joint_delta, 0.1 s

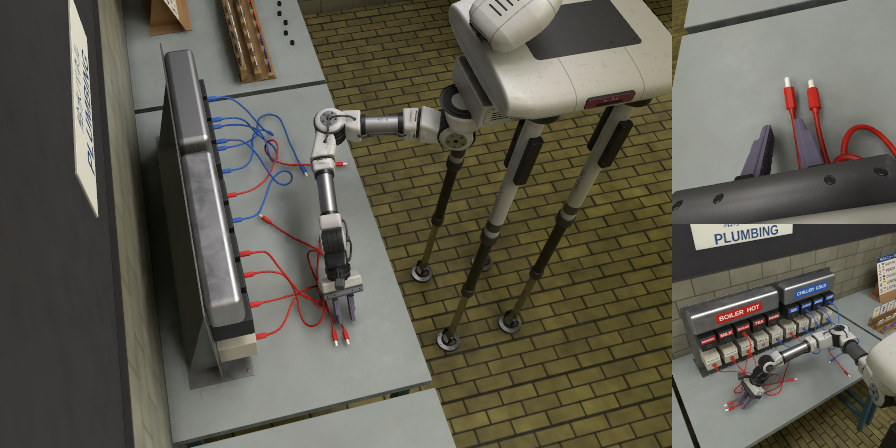R joints 24 85 -100 106 -89 42 -15, 659 377 21, -1 64 -77, 100 5 3, 26. Torso joints 663. Base. Camera 936 1148 1640, -17 -55 -82, -97 25 3

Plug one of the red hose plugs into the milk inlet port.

R497498500496504502497499 B500500500
